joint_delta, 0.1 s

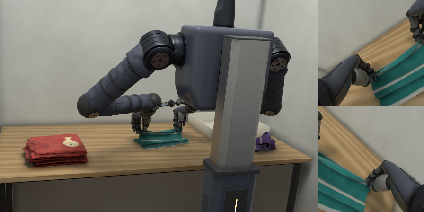R joints 34 30 -64 103 8 -61 58, 528 -61 56, 12 8 -99, 97 21 14, 0, tips 14 38 125, 21 50 126, 5 49 126, -12 47 122, -28 49 109. L joints 32 39 -70 115 -2 -77 83, 478 126 58, 15 -3 -99, -98 -14 -15, 0, tips 15 -36 126, 23 -50 126, 3 -49 126, -12 -47 122, -27 -49 109. Torso joints 759. Base. Camera -1134 630 610, 91 -32 -24, -32 -95 7

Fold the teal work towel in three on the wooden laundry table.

R513484507467495525494501t502518494i499490496m500495497r500501500l500500500 L512501503479490523498500t501482494i498510496m501505497r500499500l500500500 B500500500
